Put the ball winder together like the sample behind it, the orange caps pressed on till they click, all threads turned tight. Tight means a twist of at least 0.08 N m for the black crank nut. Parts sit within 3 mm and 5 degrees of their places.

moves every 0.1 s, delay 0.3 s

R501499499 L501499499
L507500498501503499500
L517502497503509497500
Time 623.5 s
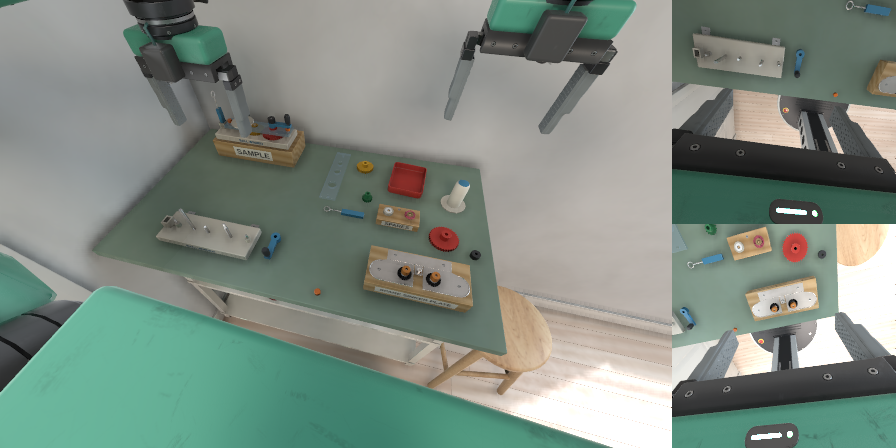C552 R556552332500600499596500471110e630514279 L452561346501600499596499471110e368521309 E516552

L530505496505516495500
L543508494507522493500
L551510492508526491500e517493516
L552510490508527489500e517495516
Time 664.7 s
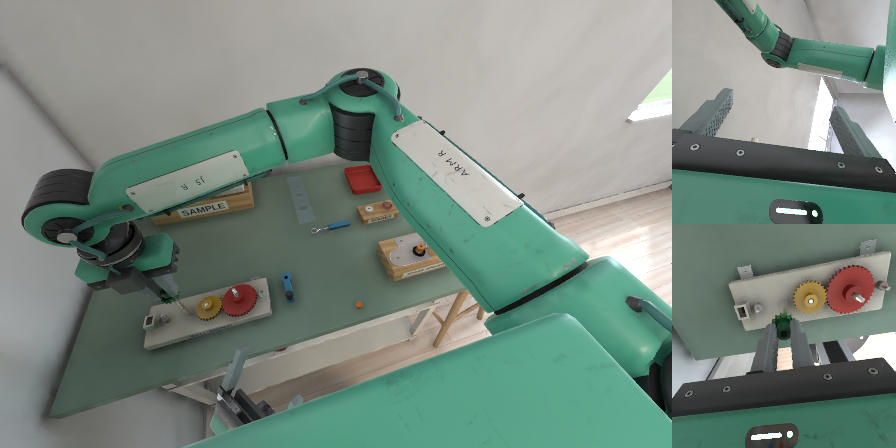C548 R425612307500600500596500529015e511545341 L476613275536429561580490440110e456633151 E483548

R503499500
hold
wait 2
R501500500
R501501500
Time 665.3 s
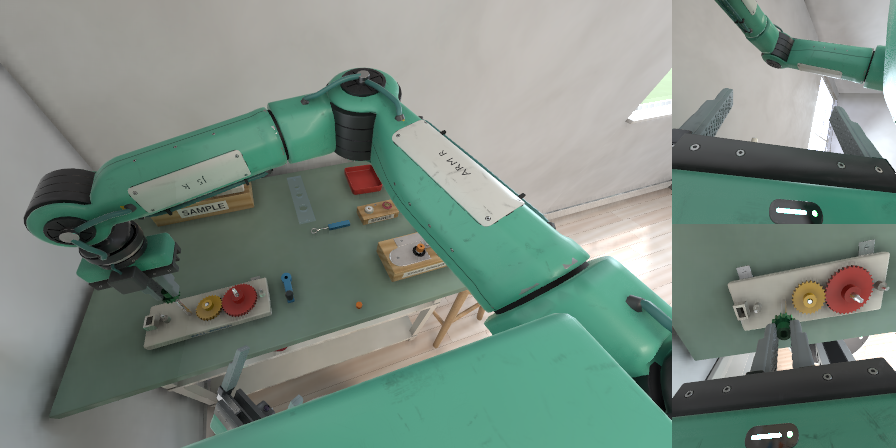C548 R426612307500600500596500529015e511545341 L476613275536429561580490440110e456633151 E483548

R501502499
R501502499
R501503499
R501504499
R501504500
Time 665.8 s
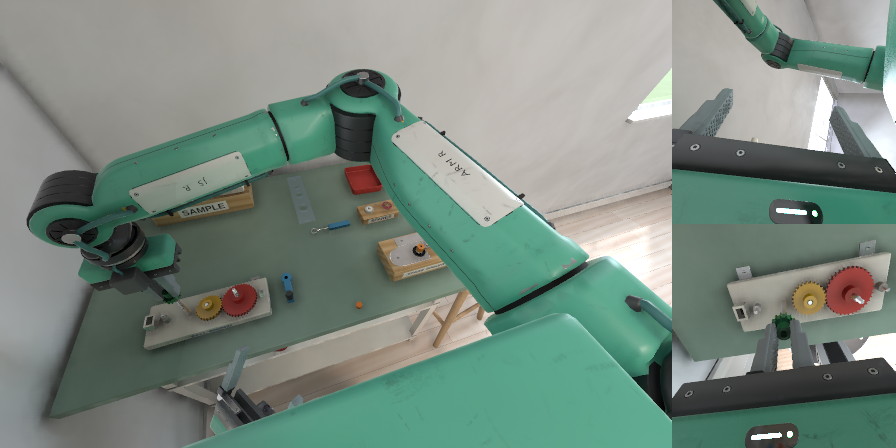C548 R426613307500600500596500529015e511546341 L476613275536429561580490440110e456633151 E483548

R501503500
R501502499
R501500499500500500500
hold
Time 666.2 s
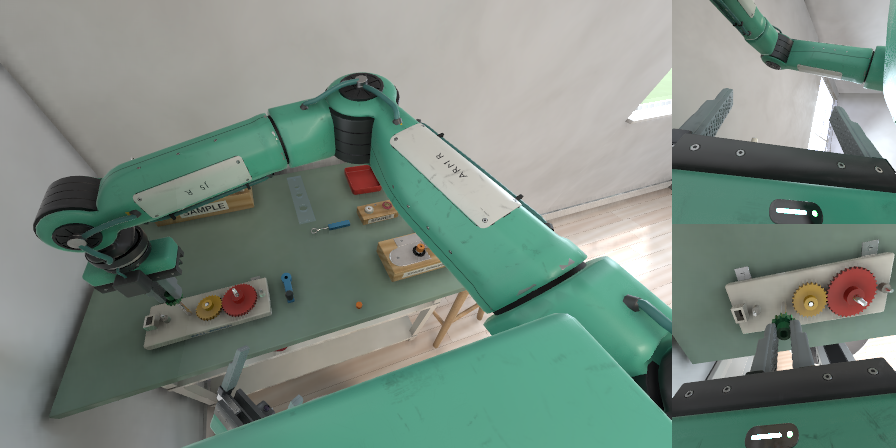C548 R426615307500600500596500529015e511547341 L476613275536429561580490440110e456633151 E483548

hold
hold
R501508500
R501518500
R501523500
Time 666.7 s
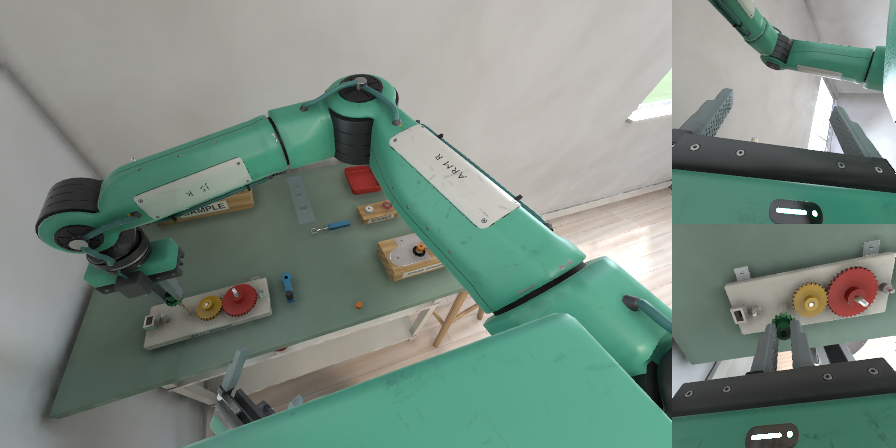C548 R426616307500600500596500529015e511547341 L476613275536429561580490440110e456633151 E483548

R501523500
R501522500e498510500
R501521500e499508500
R501516500
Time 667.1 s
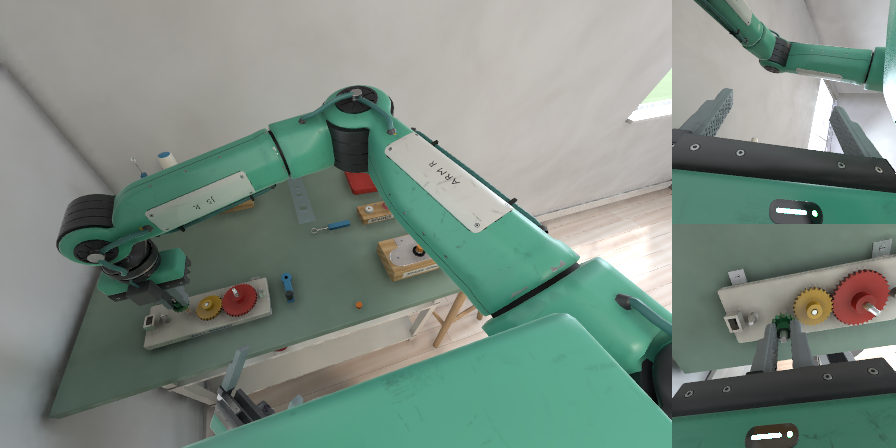C548 R426624307500600500596500529015e511551341 L476613275536429561580490440110e456633151 E483548

R501510500
R501504500
hold
hold
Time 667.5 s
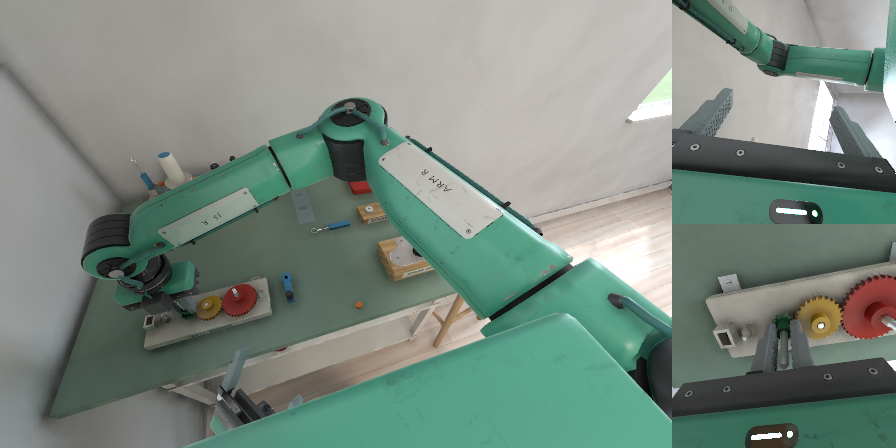C548 R426632307500600500596500529015e510555341 L476613275536429561580490440110e456633151 E483548

R501499500500500500510
R501499500500500500509
hold
hold
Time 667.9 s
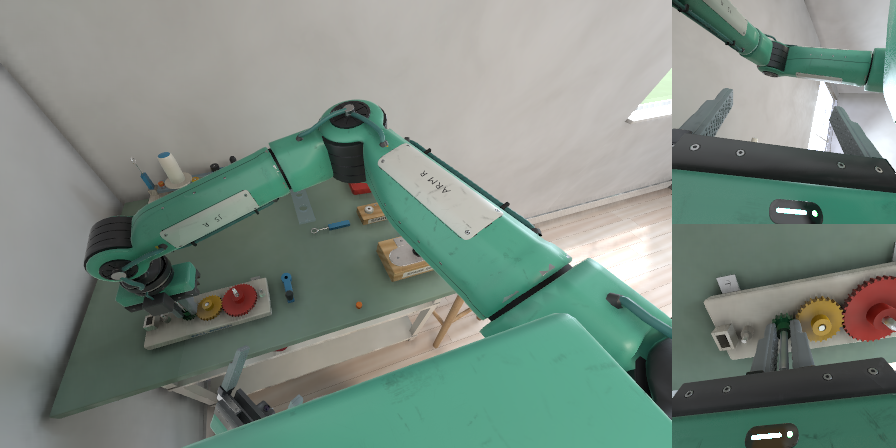C548 R426633307500600500596500529016e509556341 L476613275536429561580490440110e456633151 E483548

R502497498
R501486499
R501474500
R502465501500501500500
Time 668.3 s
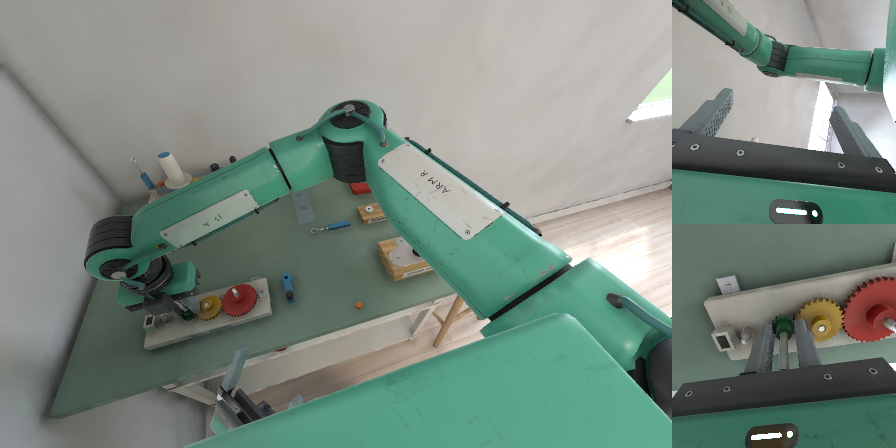C548 R426633307500600500596500529024e509556341 L476613275536429561580490440110e456633151 E483548

R504461504500505500504
R510464515500516500500
R516473527500527500504
R521487538500536500500
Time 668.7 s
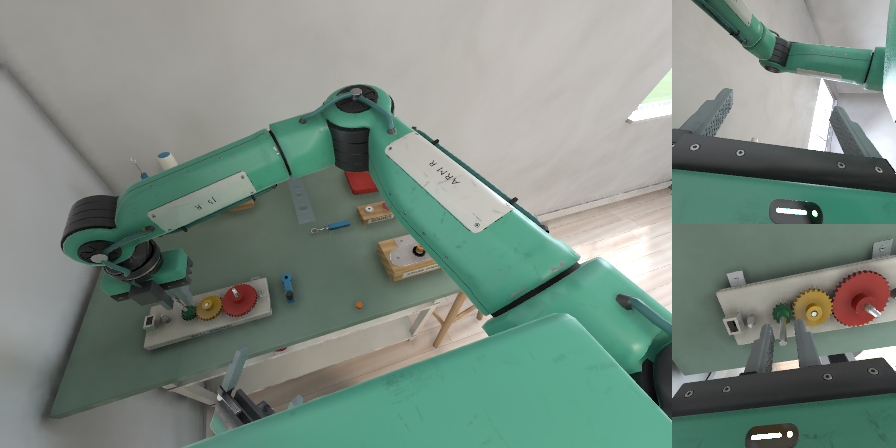C548 R426621308500600500596500527024e511550341 L476613275536429561580490440110e456633151 E483548

R523499543500541500505
R524505544500543500500
R524506545500543501505
R524505545500543501500e529497509
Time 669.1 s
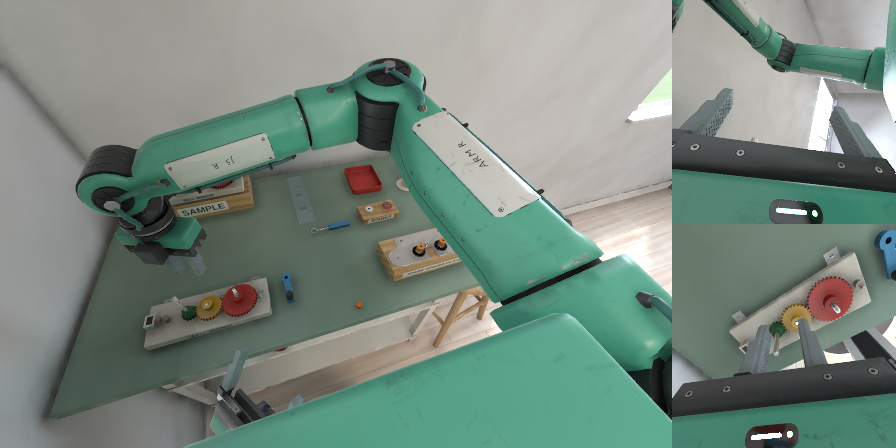C548 R432612319500600500600500491032e520544345 L476613275536429561580490440110e456633151 E483548

R525505545500544500505
R524505544501544500500
R524506545501543500505
R524506545500543500500
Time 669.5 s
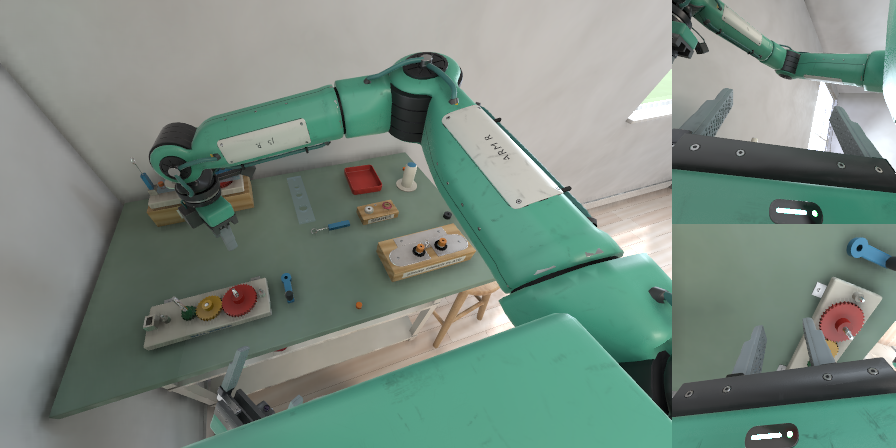C548 R444615341500600499567500425047e533543350 L476613275536429561580490440110e456633151 E483548

R523506544500544500505
R523506545500544500500
R524505545500543500504
R524505545500543500500e512500501
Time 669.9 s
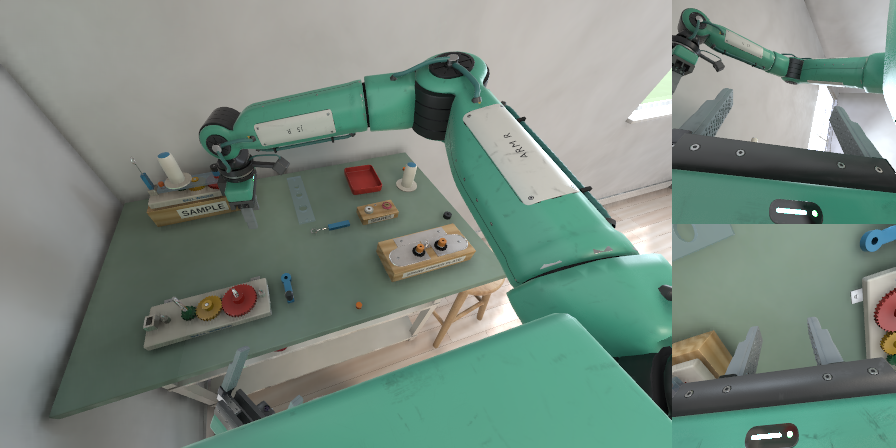C548 R454618361500600500506500400057e544544352 L476613275536429561580490440110e456633151 E483548

R523505544501544500505e508501501
R523504544501543500500e508504501
R522505541500540500500
R517504532500531500500
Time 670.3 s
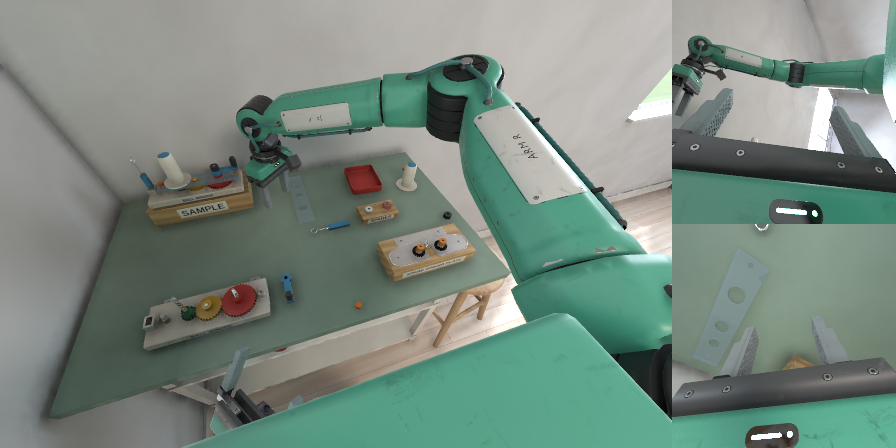C548 R465621382500600499442499418066e550545353 L476613275536429561580490440110e456633151 E483548

R511503521501521500503
R507501513501514500500
R505500508500508500500
R502499503500504500500
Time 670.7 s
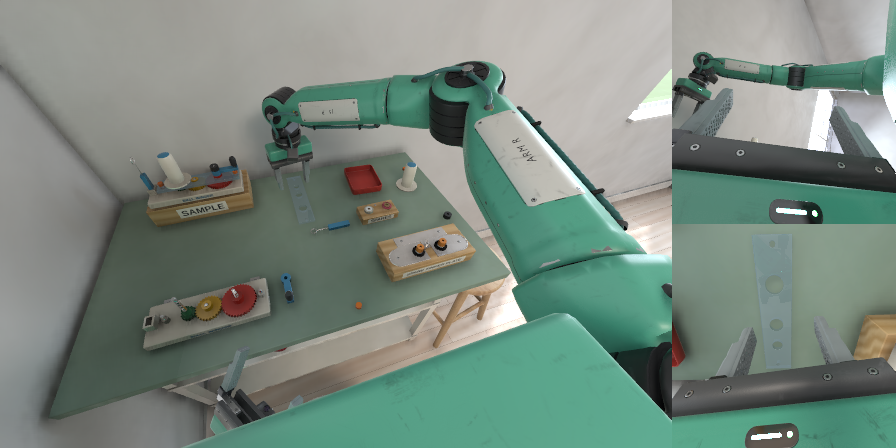C548 R473623397500600499410500457066e553547354 L476613275536429561580490440110e456633151 E483548

hold
hold
hold
hold
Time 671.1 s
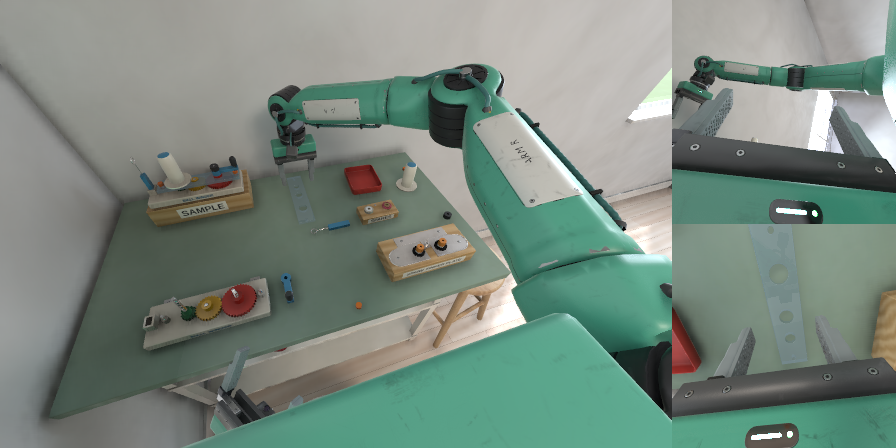C548 R475624401500600499404500471069e553548354 L476613275536429561580490440110e456633151 E483548

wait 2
R499499498
hold
R500499499
hold
R501501499
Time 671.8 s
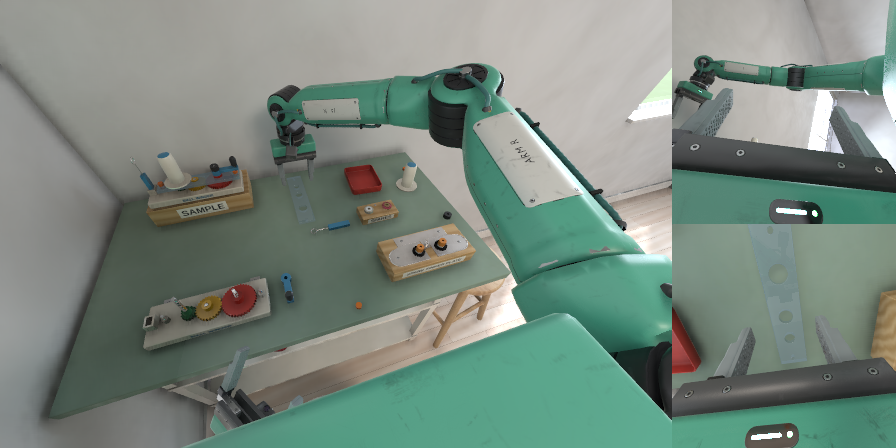C548 R475624401500600500404500471069e552548354 L476613275536429561580490440110e456633151 E483548

R500509499
R500518500
R500524500
R501526500
R501523500501501500500
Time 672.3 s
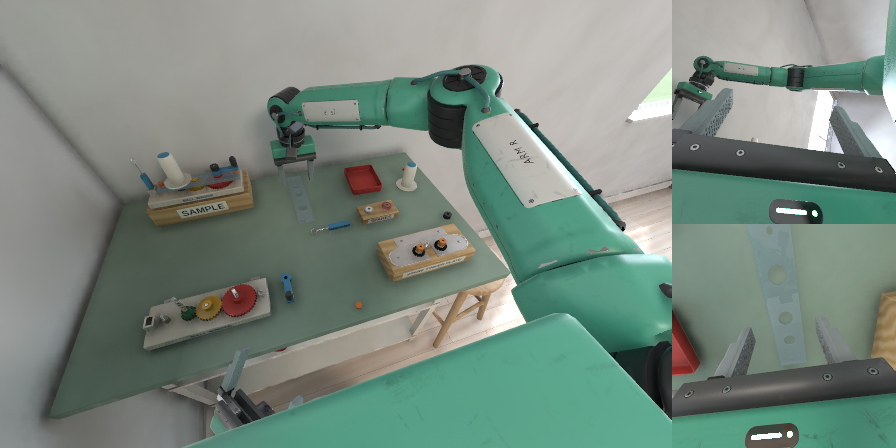C548 R475626401500600500404500471069e552549354 L476613275536429561580490440110e456633151 E483548

R500519499
R500512499
R500507500
R500503499
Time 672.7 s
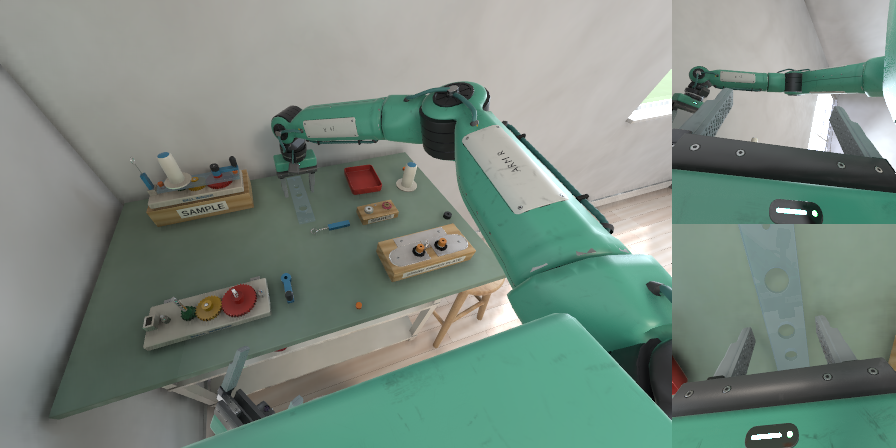C548 R475637401500600500404500471069e551555354 L476613275536429561580490440110e456633151 E483548

hold
hold
R501498500500500500460
R501499500500500500460
